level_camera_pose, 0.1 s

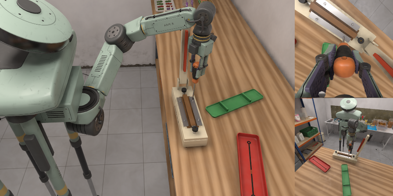R 196 645 867, 0 100 0, -63 0 78, 31. Base. Camera 889, -1 68 73, 100 1 0
R549661467500600500437500578031 B500500500

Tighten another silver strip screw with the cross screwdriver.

R549661466500600500408500539022
